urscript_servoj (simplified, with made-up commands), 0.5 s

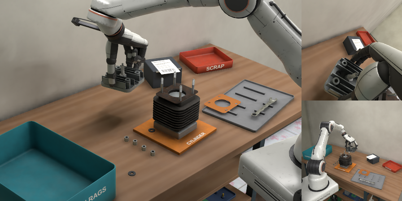R joints -35 43 69 -65 90 79, 689 283 155, -1 0 -100, 52 -85 0, 106, tips 21 4 177, 34 131 178, 9 131 178, -14 60 80, -31 60 73. Torso joints 508. Base. Camera -661 964 904, 75 -44 -49, -49 -87 2
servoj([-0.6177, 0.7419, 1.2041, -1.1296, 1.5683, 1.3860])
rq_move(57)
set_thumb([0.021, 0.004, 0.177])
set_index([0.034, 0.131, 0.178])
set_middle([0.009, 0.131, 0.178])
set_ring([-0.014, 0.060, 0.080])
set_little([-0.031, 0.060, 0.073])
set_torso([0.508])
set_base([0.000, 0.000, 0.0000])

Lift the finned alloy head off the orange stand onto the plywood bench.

servoj([-0.6093, 0.9121, 1.1263, -1.1042, 1.3937, 1.4578])
rq_move(84)
set_thumb([0.022, 0.030, 0.176])
set_index([0.033, 0.118, 0.179])
set_middle([0.009, 0.119, 0.177])
set_ring([-0.015, 0.060, 0.079])
